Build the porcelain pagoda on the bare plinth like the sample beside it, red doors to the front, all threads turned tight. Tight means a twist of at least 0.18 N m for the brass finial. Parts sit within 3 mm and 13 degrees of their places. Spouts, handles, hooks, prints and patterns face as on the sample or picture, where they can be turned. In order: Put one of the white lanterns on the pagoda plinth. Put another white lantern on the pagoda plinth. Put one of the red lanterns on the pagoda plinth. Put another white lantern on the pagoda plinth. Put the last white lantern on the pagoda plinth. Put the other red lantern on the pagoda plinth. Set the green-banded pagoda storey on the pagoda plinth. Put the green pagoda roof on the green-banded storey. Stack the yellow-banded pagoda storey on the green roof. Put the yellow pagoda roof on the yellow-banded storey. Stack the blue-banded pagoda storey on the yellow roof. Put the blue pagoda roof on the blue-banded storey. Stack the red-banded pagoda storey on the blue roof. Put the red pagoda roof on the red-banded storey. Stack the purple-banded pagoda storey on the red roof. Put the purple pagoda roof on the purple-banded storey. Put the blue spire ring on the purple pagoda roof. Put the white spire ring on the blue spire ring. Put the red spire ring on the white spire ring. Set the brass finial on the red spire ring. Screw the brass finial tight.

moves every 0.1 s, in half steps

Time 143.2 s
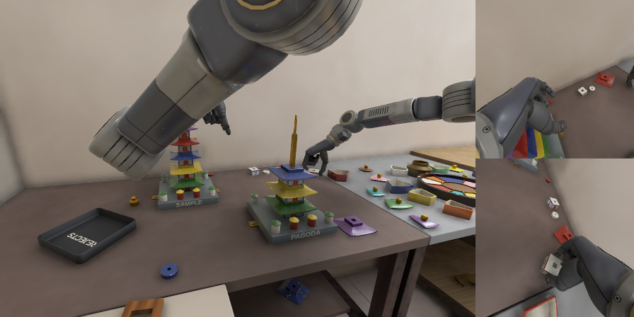C517 R577578468500600500408500539021t515521624i515572625m506543574r490541565l479540559e646505400 L490530435537593509524500403038t515490624i515417625m506457574r490460566l478461559e459520338

Rm500500497l500500497
Rt502521495i503478494m500500497r500500497
Rm500500497r500500497l501501498
Rm500500497l501501498
Ri502480495m500500497r500500497l501501498
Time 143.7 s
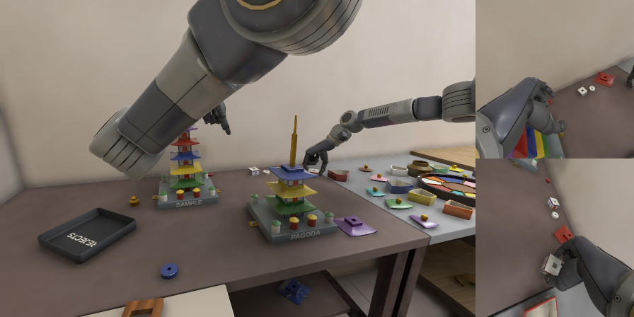C517 R577578468500600500408500539020t515522624i516571625m506543568r490541561l479540555e646505400 L490530435537593509524500403038t515490624i515417625m506457574r490460566l478461559e459520338

R500494498
R500484498m500500497r500501497l500500498
R500470498e505478507
R498454496500502500500i502479494m500500497r499501498l499500498
R497448494500508500500
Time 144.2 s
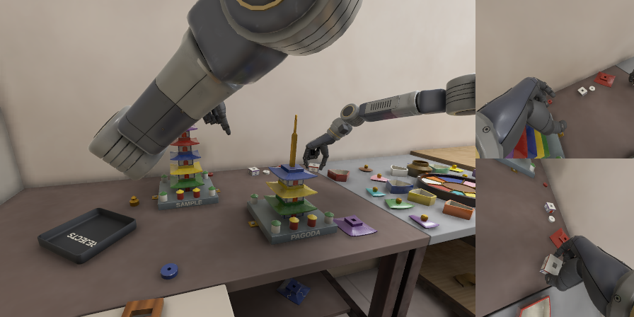C517 R577572468500600500408500540020t515522624i516571625m506544565r490541558l479541553e648501400 L490530435537593509524500403038t515490624i515417625m506457574r490460566l478461559e459520338

R489464489500514500500
R481482486500522500500m500501499r500501499l500501499
R478492483500530500500
R476496479500534500500e499458512
R472498477500536500500
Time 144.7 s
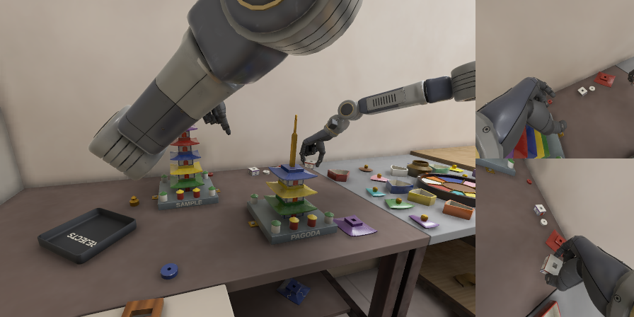C517 R572567464500600500422500562021t515522624i516571625m506544563r490542556l478542551e651492402 L490530435537593509524500403038t515490624i515417625m506457574r490460566l478461559e459520338

R470498477500538500500
R472498477500538500500
R472498477500538500500
R472498477500538502500
R472498477500538502500
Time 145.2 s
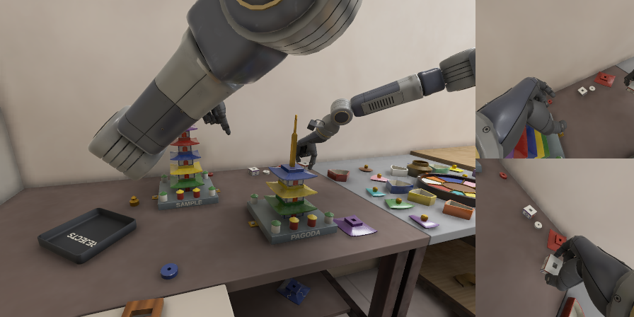C517 R565567458500600500445500584021t515522624i516571625m506544563r490542556l478542551e645486405 L490530435537593509524500403038t515490624i515417625m506457574r490460566l478461559e459520338

R474498479500538500500
R474498479500536500500e464518512
R472498479500536500500e460512514
R474498479500536500500
R478502481500530500500
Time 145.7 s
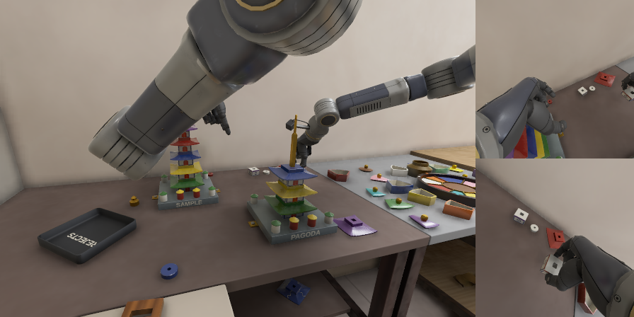C517 R557567452500600500480500598021t515522624i516571625m506544563r490542556l478542551e637491408 L490530435537593509524500403038t515490624i515417625m506457574r490460566l478461559e459520338

R483506486500522500500
R493514491500514500500
R499516494
R500508498
hold
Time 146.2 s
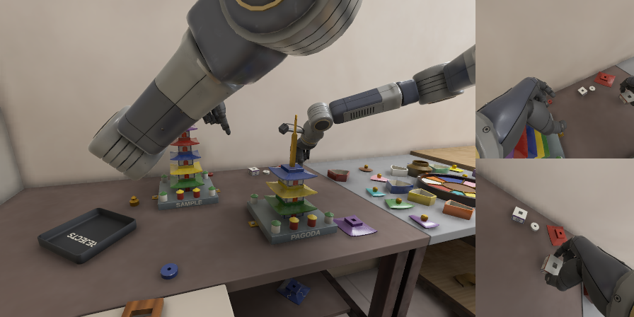C517 R555570451500600500488500599021t515522624i516571625m506544563r490542556l478542551e632494409 L490530435537593509524500403038t515490624i515417625m506457574r490460566l478461559e459520338

hold
R500506498
R500514498
R500524498
R500532500e490514499
R500528498e490512499
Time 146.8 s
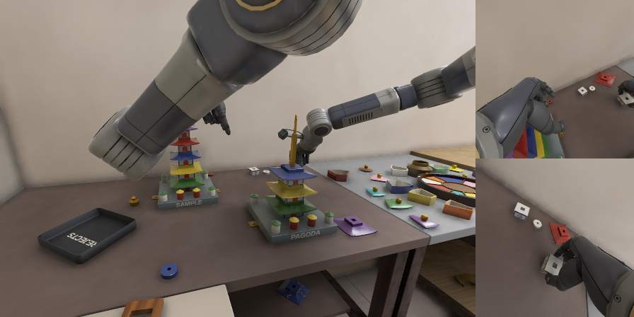C517 R555576451500600500488500599021t515522624i516571625m506544563r490542556l478542551e631497408 L490530435537593509524500403038t515490624i515417625m506457574r490460566l478461559e459520338

R500518498e494508499
R502508498
hold
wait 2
Rt501511498i501489498
R502500498500498500500t501500500i500499500 L502500498t500497500i500503500
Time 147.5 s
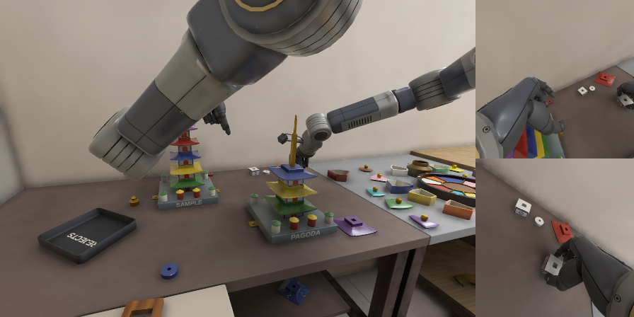C517 R555578451500600500488500599021t515522624i515571625m506544563r490542556l478542551e630498408 L490530435537593509524500403038t515490624i515417625m506457574r490460566l478461559e459520338

Rt500498500i500501500 L512504501t500494500i500506500
R500498498t500497500i500503500 L524512503500502500500t500497500i500503500
R500490498t499497500i500504500 L545526509t500493500i500507500r500500499
R500476498t500493500i500507500m500499503r500499502l500499501 L565538515502504498500t500501500i500499500r500501500
R504454500t500494500m500499506r500499504l500500503 L581546517502506498500r500500501
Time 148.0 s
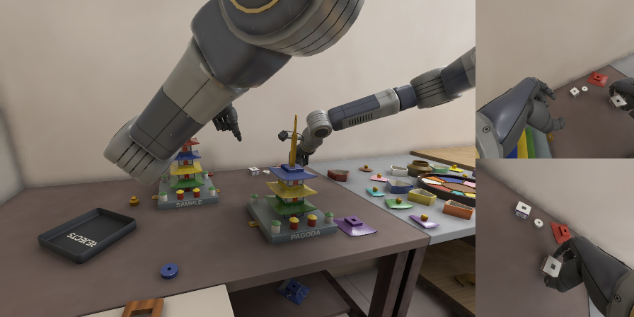C517 R554576451500600500487500599028t515517624i515576625m506544563r490542556l478542551e631497408 L500536438537592509522500402028t515483624i515423625m506457574r490460565l478461559e463523340

R507438507502504502500t500496500m500500507l500499504e512468503 L587550518500504498500r500500501e532514524
R516442520501510506500m500500506r500499506l501499503e518470502 L590552520500504498500e533512526
R529456533499516510500m500500506r500499505l501498505e525482497 L590552520502506498500e539514526
R541464549498524514500r500499505e529492491 L592552520502506498500e541512529
R548464560500528518500r500500502l501499503e529496491 L590552520500504498500e543510531
